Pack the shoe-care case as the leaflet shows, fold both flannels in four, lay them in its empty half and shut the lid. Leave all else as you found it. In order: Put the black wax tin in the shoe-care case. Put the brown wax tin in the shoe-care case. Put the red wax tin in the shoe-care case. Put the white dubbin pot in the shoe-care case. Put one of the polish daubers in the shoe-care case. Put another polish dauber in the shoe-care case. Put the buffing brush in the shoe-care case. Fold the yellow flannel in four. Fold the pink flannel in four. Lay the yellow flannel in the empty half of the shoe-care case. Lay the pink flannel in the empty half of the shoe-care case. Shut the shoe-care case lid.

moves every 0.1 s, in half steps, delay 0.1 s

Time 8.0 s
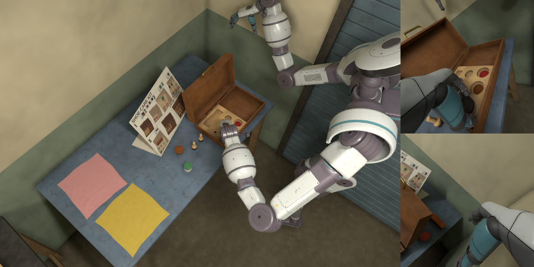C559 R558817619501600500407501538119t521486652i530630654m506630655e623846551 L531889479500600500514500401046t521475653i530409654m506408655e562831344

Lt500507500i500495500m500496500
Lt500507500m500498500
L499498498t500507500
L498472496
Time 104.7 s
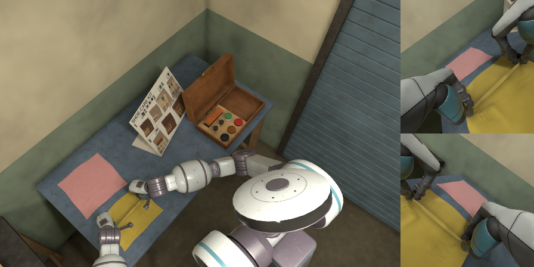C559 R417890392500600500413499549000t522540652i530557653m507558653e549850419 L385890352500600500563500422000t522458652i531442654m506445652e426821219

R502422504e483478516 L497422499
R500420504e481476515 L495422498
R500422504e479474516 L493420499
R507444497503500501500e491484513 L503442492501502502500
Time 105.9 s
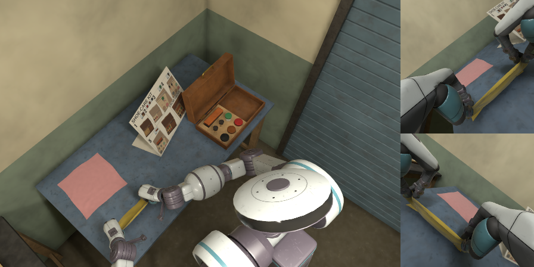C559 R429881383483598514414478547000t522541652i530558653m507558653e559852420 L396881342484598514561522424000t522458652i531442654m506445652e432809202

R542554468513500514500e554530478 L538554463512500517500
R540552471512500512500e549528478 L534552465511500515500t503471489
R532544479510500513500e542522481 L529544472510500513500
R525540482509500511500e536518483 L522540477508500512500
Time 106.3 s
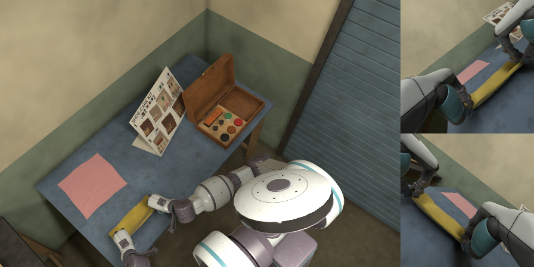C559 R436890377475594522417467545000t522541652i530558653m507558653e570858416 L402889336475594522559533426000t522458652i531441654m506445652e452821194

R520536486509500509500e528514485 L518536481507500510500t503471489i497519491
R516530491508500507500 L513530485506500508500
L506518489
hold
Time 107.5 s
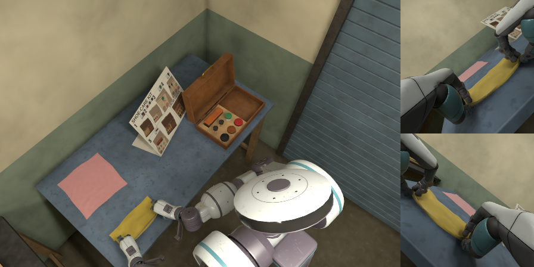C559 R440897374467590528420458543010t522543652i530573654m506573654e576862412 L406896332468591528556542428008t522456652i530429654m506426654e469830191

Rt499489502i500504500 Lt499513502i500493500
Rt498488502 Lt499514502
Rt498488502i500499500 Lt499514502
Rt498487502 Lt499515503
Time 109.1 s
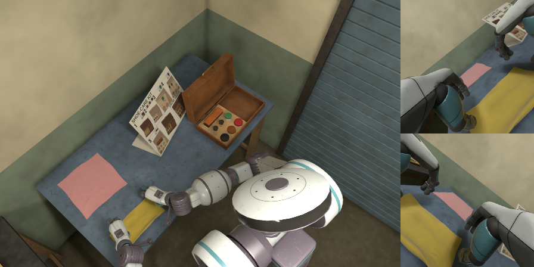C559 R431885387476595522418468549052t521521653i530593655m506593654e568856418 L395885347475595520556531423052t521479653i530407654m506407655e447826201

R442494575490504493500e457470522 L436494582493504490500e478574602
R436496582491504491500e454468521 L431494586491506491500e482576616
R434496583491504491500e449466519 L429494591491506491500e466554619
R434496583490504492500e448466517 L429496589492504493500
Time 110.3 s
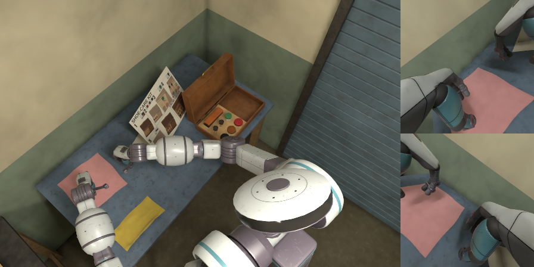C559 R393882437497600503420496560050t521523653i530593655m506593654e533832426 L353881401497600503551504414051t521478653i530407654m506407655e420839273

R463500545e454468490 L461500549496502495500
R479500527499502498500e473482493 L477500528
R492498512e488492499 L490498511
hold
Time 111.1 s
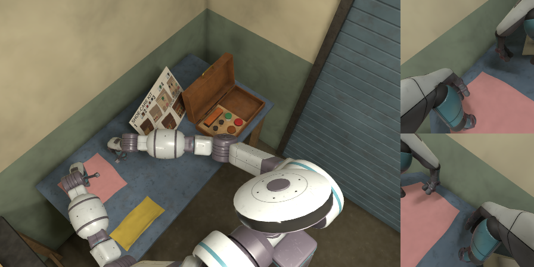C559 R386881446500600500421500561050t521523653i530593655m506593654e522824425 L345880410500600501550501414051t521478653i530407654m506407655e416834291

L499502498
R497500499 L499502498
L499504498
hold
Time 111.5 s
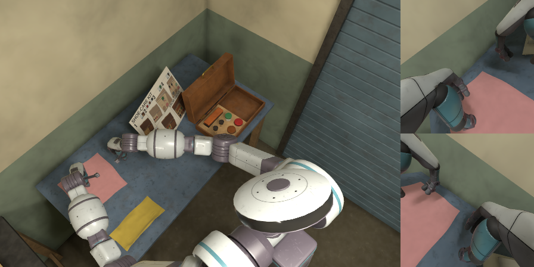C559 R386881446500600500421500561050t521523653i530593655m506593654e522824425 L345880410500600501550501414051t521478653i530407654m506407655e416834291

hold
hold
B501502501
B504508506
B508516511
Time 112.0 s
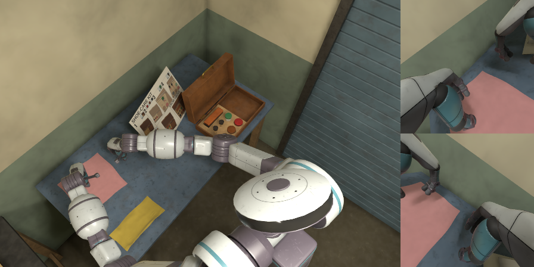C559 R385881446500600500421500561050t521523653i530593655m506593654e522824424 L345881410500600501550500414051t521478653i530407654m506407655e416834291

B510523516
B511525517
B510522515
B507514509
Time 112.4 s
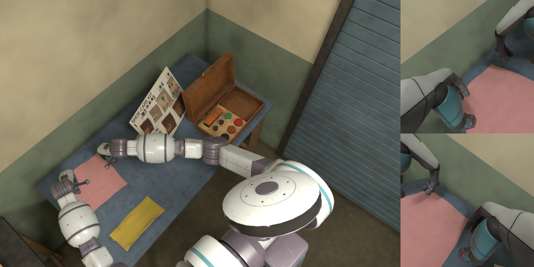C559 R371881436500600500419500558050t521523653i530593655m506593654e509824420 L332881399500600500554500416051t521478653i530407654m506407655e408834282

hold
hold
hold
hold
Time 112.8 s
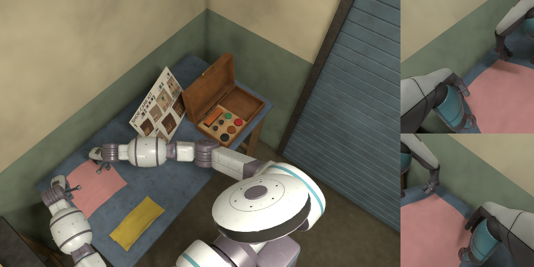C559 R365881432500600501418500557050t521523653i530593655m506593654e503824419 L327881394500600501555500417051t521478653i530407654m506407655e405834279

hold
hold
hold
hold
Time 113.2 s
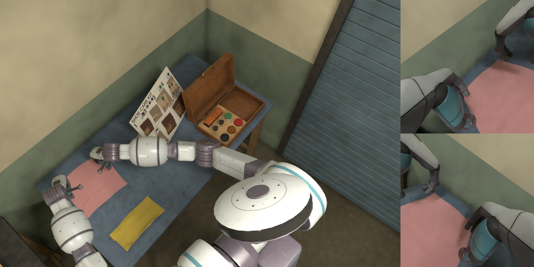C559 R366881432500600500418500557050t521523653i530593655m506593654e503824419 L327881394500600501555500417051t521478653i530407654m506407655e405834279

hold
hold
R500524500 L502524499
R502546504500498500500 L504546498500498500500
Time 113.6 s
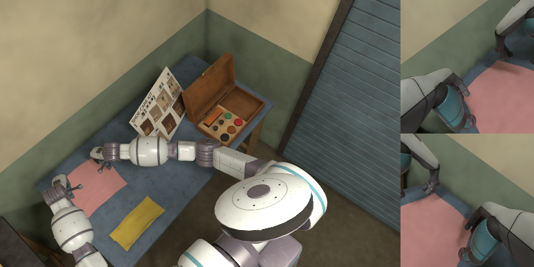C559 R366881432500600500418500557050t521523653i530593655m506593654e503824419 L327881394500600501555500417051t521478653i530407654m506407655e405834279

R504562505 L506560499
R505554506500498500500 L504554500500498500500
R503544503 L504542500
R502536499 L504534498
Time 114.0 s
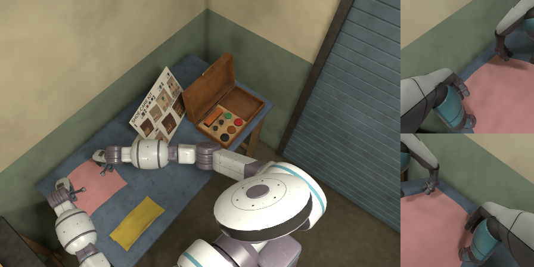C559 R366892433500600500417500556050t521523653i530593655m506593654e504827416 L328891394500600500556500417051t521478653i530407654m506407655e408837280

R500528500 L500526500
R500522500 L500524500
R500516500 L500518500
hold
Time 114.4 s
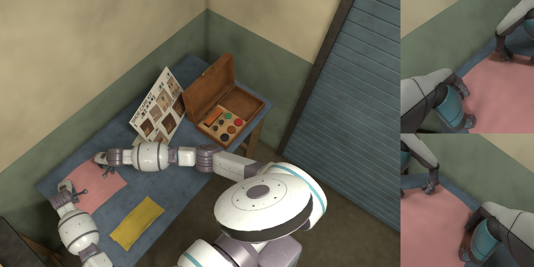C559 R367897433500600500417500556050t521523653i530593655m506593654e503829414 L328897394500600500556500417051t521478653i530407654m506407655e409839281

Lt500499500
hold
Rt500501500i500498500m500499500 Lt501498500i500501500m500502500
R498506501t500504500i500495500m500495500 L498506501t500495500i500505500m500505500
R495506504 L497506503
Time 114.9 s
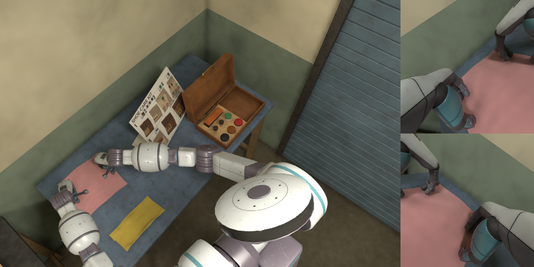C559 R367898433500600500417500556049t521523653i530593655m506593654e503829414 L328897394500600500556500417049t521477653i530407654m506408655e409839281

R494506505t500505500i500494500 L494506505t500495500i500505500m500505500
R494506505t501505500i500494500m500496500 L494506507t501495500i500505500m500505500
R494506505i500494500m500496500 L494506507t501495500m500505500
R494506507t501505500i500494500m500496500 L494506507t501494500i500504500m500505500
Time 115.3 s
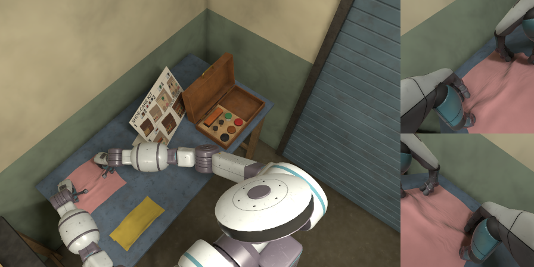C559 R366898433500600500417500556041t521526653i530587655m506588654e502829413 L328897395500600500556500417041t521475654i530413654m506413654e409839282

R494508507t500505500i500494500m500496500 L494506507t501494500i500505500m500505500
R494508507t500505500i500494500m500496500 L494506507t501493500m500505500
R494508505500500500500t500505500i500494500m500496501 L494506507t500493499i500505500m500505500
R494508505t500505500i500494500m500496501 L494506507t500493499i500505500m500505500
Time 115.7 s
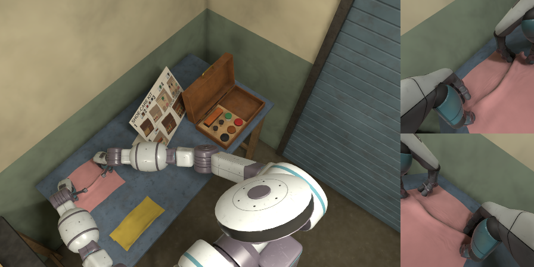C559 R365898434500600500417500556030t521531653i530580655m506582654e501828413 L327897396501600500556500417030t521470654i529419654m506420655e409838284

R495508504t500506500i500494500m500495500 L494506507t500493499i500505500m500505500
R495508504t500506500i500494500m500494500 L494506507i500505500m500505500
R495508504t500506500i500493500m500494500 L496506506t500496500i500505500m500505500
R494508505t500506500i500493500m500495500 L496506506t500496500i500505500m500505500
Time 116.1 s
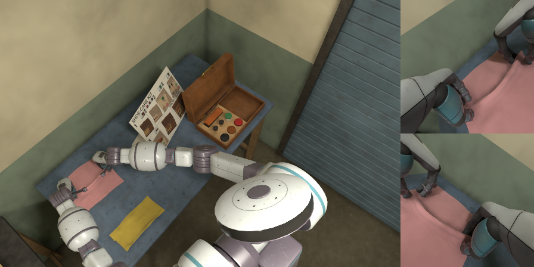C559 R364898435500600500417500556018t521536654i530573655m506576655e500827412 L326897397500600500556500417018t521464653i529425655m506426654e409838285

R494508507t501506500i500493500m500494500 L494506507t500496500i500505500m500505500
R494508507t501507499i500493499m500494499 L494506507t501495500i500505500m500505500
Rt500507500i500493499m500494500 L494506507t501495500i500505500m500505500
R495508504t500506500i500494499m500495500 L494506507t501495500i500505500m500505500
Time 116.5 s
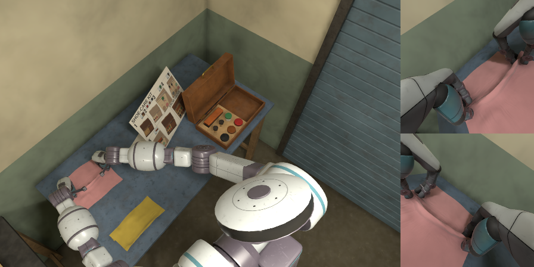C559 R363898436500600500417500556004t521542653i530565655m506569654e498826411 L326897398500600500556500417008t521461653i529431655m506432655e408837287

R494508505t500505500m500495500 L494506507t500494500i500505500m500505500
R494508507t500502499m500494500 Lt500494500i500505500m500505500
Rt501510497i500494498m500498499 L495506504t500494500i500505500
Rt502522493i499487495m500495497 Lt500493499
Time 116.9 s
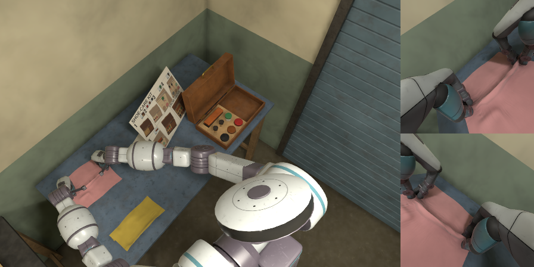C559 R362898436500600500417500556000t521543654i530563655m506564655e497825411 L325897399500600500556500417000t521457654i529436655m506437655e408837288

Rt504533487i499480491m501492494 Lt500494499
Rt504536485i498478490m501490494 Lt501485496i500509497m500505498
Lt503474490i499516493m501508495
Lt504465485i499521490m501511494
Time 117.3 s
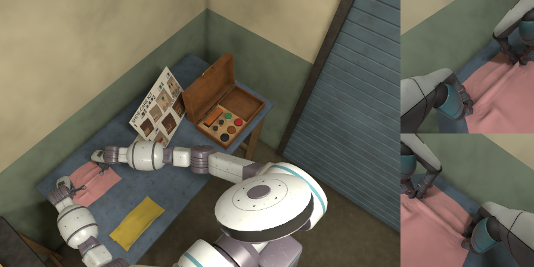C559 R362898436500600500417500556000t521545654i530562655m507562653e497825411 L325897399500600500556500417000t521455654i530440654m506440655e408837289

Li499521490
hold
Lt505471487
hold
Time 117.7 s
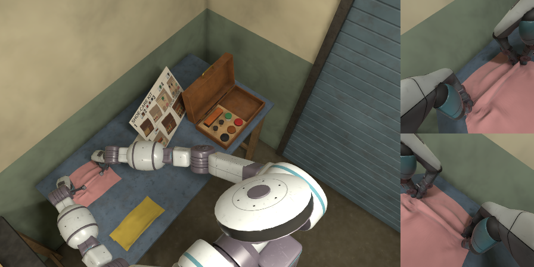C559 R362898437500600500417500556000t521545654i531561655m507562653e497825411 L325897399500600500556500417000t520450652i530440654m505445652e408837289

L499506498
L499496498
L499482498
L498472501
L498470501
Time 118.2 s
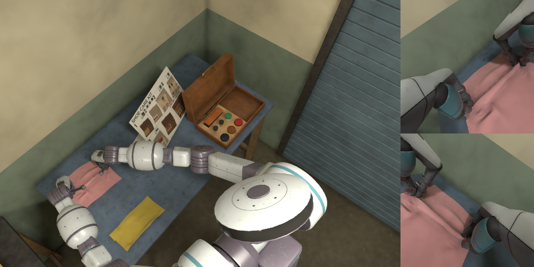C559 R362898437500600500417500556000t521545654i531561655m507562653e497825411 L325895399500600500556500417000t520449652i530440654m505445652e408837288

L500480500
hold
hold
Lt502493498i499502498m501494501
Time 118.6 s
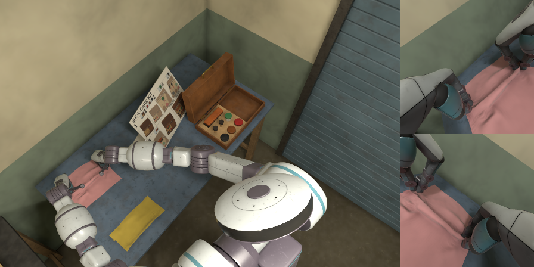C559 R362898437500600500417500556000t521545654i531561655m507562653e497825411 L325891399500600500556500417000t520449652i530440654m505445652e407836287

hold
Lt502492497i500503498
L498502501t503483493i500511495m500501499
Lt502491496i500507497m499499500
Lt500499499i500502499m499497501
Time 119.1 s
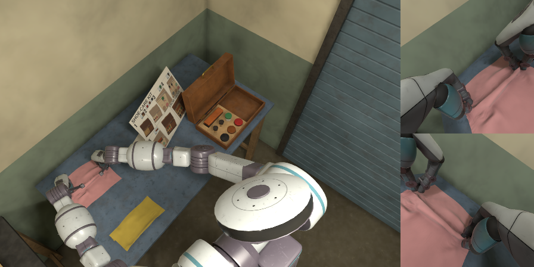C559 R362898437500600500417500556000t521545654i531561655m507562653e497825411 L325891399500600500556500417000t521448652i531436654m506440652e407836287

Lt500503500i499500500m499496502
hold
Li501500500m500498501
Lt501501500i500499500m500499500
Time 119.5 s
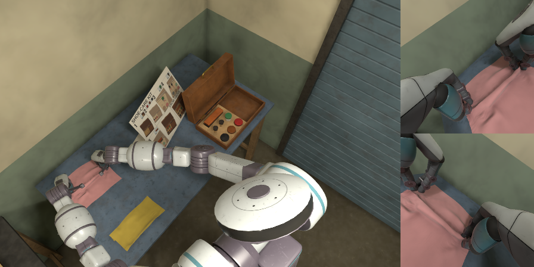C559 R362898437500600500417500556000t521545654i531561655m507562653e497825411 L325891399500600500556500417000t520451652i530436655m505437654e407836287

Lt501507501i501492501m500492501
Lt500517501i501479502m500486500
Lt500521501i500480501m501481501
Li499482500m501485500
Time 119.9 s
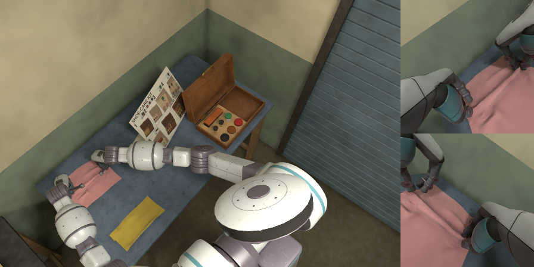C559 R362898437500600500417500556000t521545654i531561655m507562653e497825411 L325891399500600500556500417016t520461653i532423656m505427654e407836287

Li499492499m500488500
Li499496499
Lt501501500m500496500
Lt501500500i499500499
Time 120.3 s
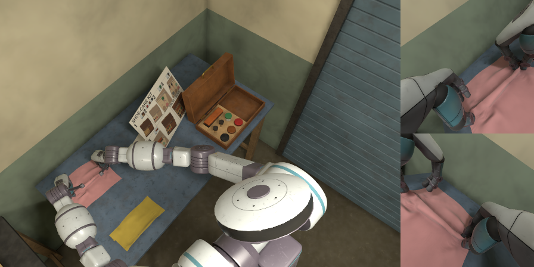C559 R362898437500600500417500556000t521545654i531561655m507562653e497825411 L325891399500600500556500417041t521473653i530411655m505412654e407836287

hold
L500506500
L506518495
L511532491
L507538492
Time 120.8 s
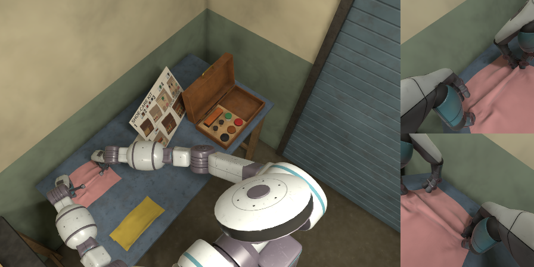C559 R362898437500600500417500556000t521545654i531561655m507562653e497825411 L326893398500600500556500417041t521473653i530411654m506411654e407836287

L502530499
L501516502
L500508500i500499500
Lt501496500i500501500m500501500
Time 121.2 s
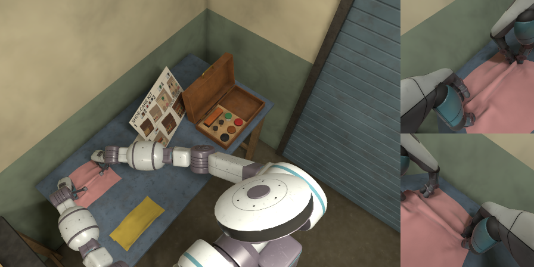C559 R362898437500600500417500556000t521545654i531561655m507562653e497825411 L326897398500600500556500417041t521473653i530411654m506412654e409838286

Lt501491499i500504500m500503500
Lt502484497i500509498m500505498
Lt502474494i500515497m500509498
Lt502473492i500518495m500510497
Li500514496m500509498
